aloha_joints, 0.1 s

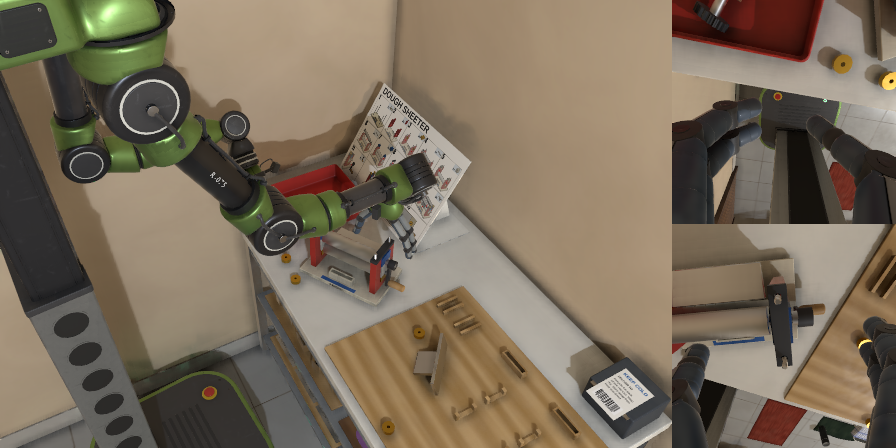R joints 1 22 67 36 -105 68, 574 -170 170, 2 -2 -100, 42 -91 3, 126, tips 0 -74 145, 12 73 147, -12 73 147. L joints -6 -12 102 40 -86 94, 379 121 133, 0 0 -100, 0 -100 0, 37, tips 0 28 146, 12 -27 147, -12 -26 147. Torso joints 830. Base. Camera -94 -996 1223, 39 61 -69, 84 -55 0
[-0.100, -0.218, 1.778, 0.695, -1.496, 1.643, 0.30, 0.000, 0.028, 0.146, 0.012, -0.027, 0.147, -0.012, -0.026, 0.147, 0.017, 0.381, 1.178, 0.621, -1.825, 1.190, 1.00, 0.000, -0.074, 0.145, 0.012, 0.073, 0.147, -0.012, 0.073, 0.147, 0.830, 0.000, 0.000, 0.000]

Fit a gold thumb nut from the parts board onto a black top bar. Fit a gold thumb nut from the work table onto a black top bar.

[-0.150, -0.218, 1.748, 0.685, -1.375, 1.744, 0.30, 0.000, 0.028, 0.146, 0.012, -0.027, 0.146, -0.012, -0.026, 0.147, 0.082, 0.318, 1.243, 0.613, -1.849, 1.159, 0.94, 0.000, -0.066, 0.146, 0.012, 0.067, 0.147, -0.012, 0.068, 0.147, 0.830, 0.000, 0.000, 0.000]
